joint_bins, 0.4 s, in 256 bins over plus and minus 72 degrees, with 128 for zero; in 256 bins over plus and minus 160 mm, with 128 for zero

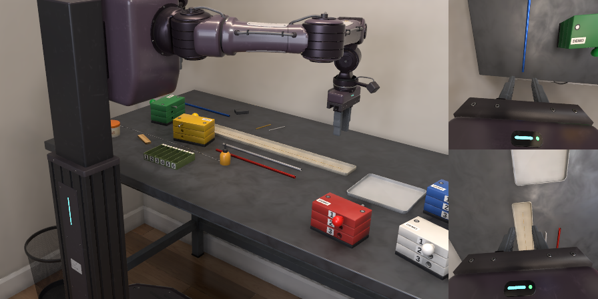R joints 94 68 -100 88 -84 1 19, 482 -420 929, 0 -1 -100, -100 -2 0, 36. L joints 108 36 -133 59 -68 29 -155, 606 381 943, 1 0 -100, -100 -3 -1, 36. Torso joints 737. Base. Camera -856 -1112 1502, 70 59 -40, 65 -76 1

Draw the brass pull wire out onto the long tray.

done
